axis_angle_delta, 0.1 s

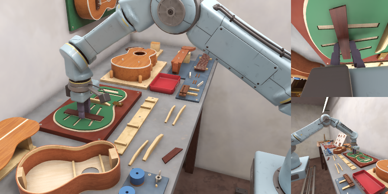R 695 -46 36, 2 3 -100, 1 -100 -3, 24. Base. Camera 282 548 488, 29 -82 -49, -94 -34 2

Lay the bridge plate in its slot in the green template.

position: 0.1 0.1 -0.1; rotation: -1.00 0.00 0.00 0.7; gripper: 1.9
base: 0.0 0.0 0.0
